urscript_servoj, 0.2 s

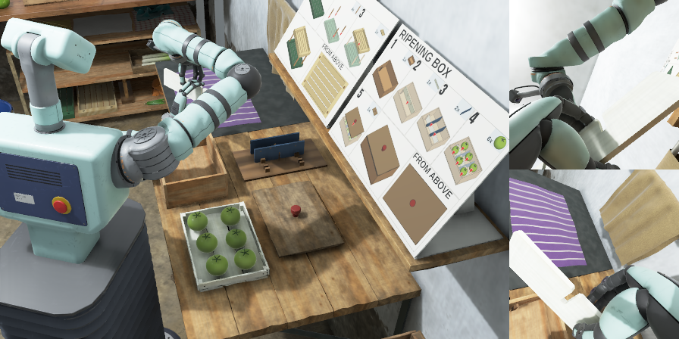R joints 99 57 -69 102 118 -123 135, 526 -156 296, -14 7 -99, 86 -48 -16, 24, tips 13 21 104, 18 57 105, 3 58 105. L joints 60 2 -65 74 -77 -68 149, 514 -198 288, 81 -58 12, 6 -13 -99, 37, tips 12 -9 105, 17 -61 105, 3 -56 105. Torso joints 250. Base. Camera -846 -709 1149, 75 19 -63, 24 -97 0
servoj([1.7244, 0.9875, -1.2032, 1.7742, 2.0559, -2.1400, 2.3621]) # right
rq_move(179) # right
set_thumb([0.013, 0.021, 0.104]) # right
set_index([0.018, 0.057, 0.105]) # right
set_middle([0.003, 0.058, 0.105]) # right
servoj([1.0399, 0.0270, -1.1343, 1.2921, -1.3491, -1.1850, 2.5988]) # left
rq_move(139) # left
set_thumb([0.012, -0.009, 0.105]) # left
set_index([0.017, -0.061, 0.105]) # left
set_middle([0.003, -0.056, 0.105]) # left
set_torso([0.250])
set_base([0.000, 0.000, 0.0000])

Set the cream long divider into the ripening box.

rq_move(226) # right
set_thumb([0.014, 0.031, 0.103]) # right
set_index([0.018, 0.049, 0.103]) # right
set_middle([0.003, 0.050, 0.102]) # right
rq_move(187) # left
set_thumb([0.012, -0.019, 0.104]) # left
set_index([0.017, -0.053, 0.104]) # left
set_middle([0.003, -0.052, 0.104]) # left
set_base([0.000, 0.000, -0.0002])
